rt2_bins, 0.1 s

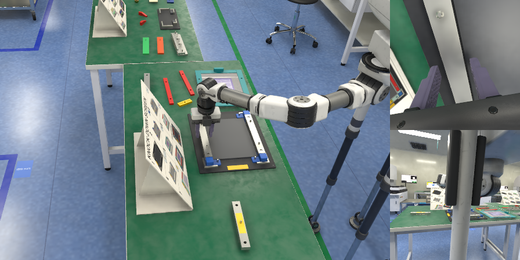R 822 -109 842, 0 0 -100, -100 2 0, 42. Base. Camera 1099 1073 1905, -15 -74 -65, -99 16 5

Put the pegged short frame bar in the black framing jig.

0 127 137 139 128 128 128 138 128 128 128
